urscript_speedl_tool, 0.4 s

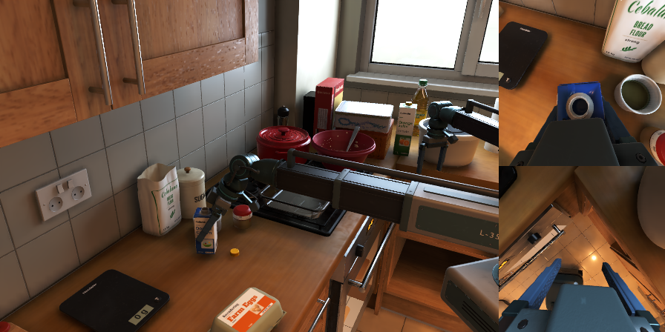R 695 677 1423, 0 100 0, 97 0 25, 80. L -139 643 958, -52 85 3, 6 0 100, 54. Camera 718, 0 42 91, 100 1 0

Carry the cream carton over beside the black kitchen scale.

speedl(in_tool([0.000, 0.000, 0.000, 0.00, 0.00, 0.00]), a=5) # right
rq_move(0) # right
speedl(in_tool([0.069, -0.073, -0.003, -0.01, 0.27, 0.00]), a=5) # left
rq_move(94) # left
